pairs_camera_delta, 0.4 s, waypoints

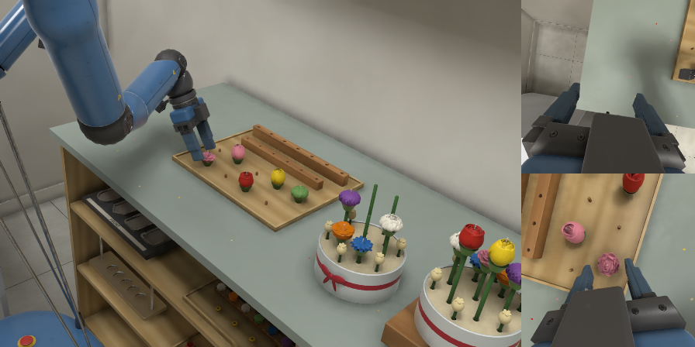R -142 -58 1412, 32 88 35, -36 45 -82, 56. L -421 -275 1441, 19 64 75, 68 46 -57, 94. Base. Camera 739, 8 -85 -52

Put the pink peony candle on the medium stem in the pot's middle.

R: position x=+8 y=+16 z=+5 rotation rx=+0.1 ry=+0.0 rz=+0.0 | L: position x=+0 y=+0 z=+0 | base forward=+0 left=+0 turn_left=+0.0
